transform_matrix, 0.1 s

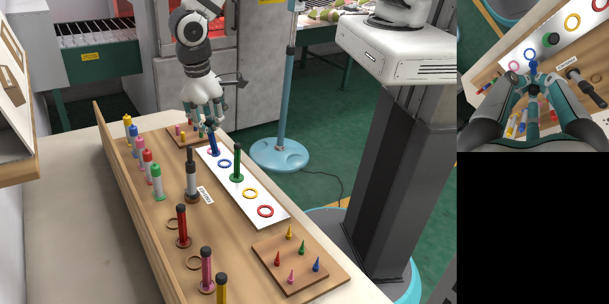R 539 131 157, -16 -7 -98, 91 38 -18, 6, tips 0 -11 145, 7 -3 144, 7 9 145, -7 10 146, -7 -3 144. Base. Camera 554 879 588, -7 -82 -56, -100 8 1
matrix: -0.390 0.906 -0.162 0.539 0.921 0.384 -0.072 0.131 -0.003 -0.177 -0.984 0.157; gripper: 0.006; thumb: 0.000 -0.011 0.145; index: 0.007 -0.003 0.144; middle: 0.007 0.009 0.145; ring: -0.007 0.010 0.146; little: -0.007 -0.003 0.144
base: 0.000 0.000 0.000

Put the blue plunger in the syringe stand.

matrix: -0.398 0.901 -0.172 0.525 0.917 0.391 -0.074 0.125 0.001 -0.187 -0.982 0.142; gripper: 0.009; thumb: 0.000 0.007 0.133; index: -0.005 0.008 0.135; middle: -0.007 -0.012 0.127; ring: 0.008 -0.014 0.126; little: 0.004 0.008 0.135
